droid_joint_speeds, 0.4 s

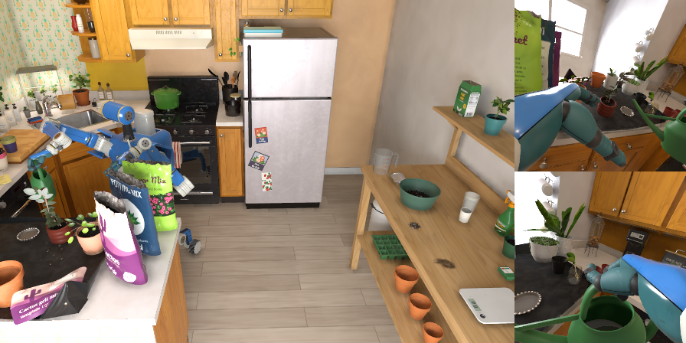R joints 120 57 -87 101 -115 88 -60, 647 -101 224, 52 15 -84, 65 -70 28, 0, tips 55 68 101, 20 43 79, 4 42 51. L joints 34 69 25 137 77 -89 101, 456 228 236, 44 -73 -53, -87 -48 -6, 96, tips 15 12 123, 21 -106 124, 4 -106 125. Torso joints 456. Base. Camera 1678 1644 1150, -80 -36 -48, -41 91 0

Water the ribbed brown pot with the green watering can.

[0.07, -0.52, -0.08, -0.42, 0.06, 0.33, 0.10, 1.00, 0.000, 0.000, 0.000, 0.000, 0.000, 0.000, 0.000, 0.000, 0.000, 0.01, 0.01, -0.01, 0.00, 0.00, 0.00, 0.01, 0.00, 0.000, 0.000, 0.000, 0.000, 0.000, 0.000, 0.000, 0.000, 0.000, 0.000, 0.000, 0.000, 0.000]
